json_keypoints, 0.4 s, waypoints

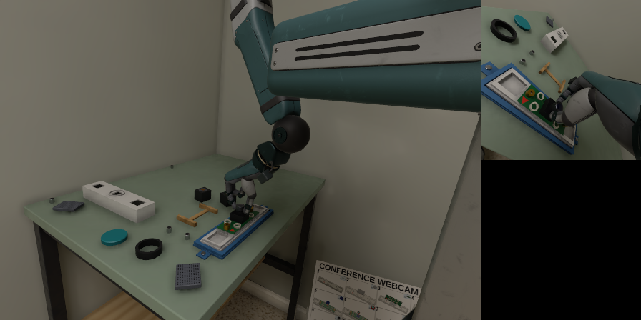R 349 61 858, 7 -14 -99, 93 37 1, 10, tips 14 28 124, 16 62 124, 6 44 71. Base. Camera -108 387 1133, 79 -55 -26, -55 -83 8
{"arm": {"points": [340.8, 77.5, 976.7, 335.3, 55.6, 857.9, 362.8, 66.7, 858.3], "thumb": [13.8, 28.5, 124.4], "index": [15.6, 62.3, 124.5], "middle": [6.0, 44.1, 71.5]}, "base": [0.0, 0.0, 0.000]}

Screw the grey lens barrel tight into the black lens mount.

{"arm": {"points": [331.1, 14.3, 967.8, 340.1, 61.5, 857.4, 358.7, 54.0, 857.5], "thumb": [15.2, 33.3, 123.5], "index": [15.6, 60.9, 124.1], "middle": [6.0, 44.1, 67.9]}}
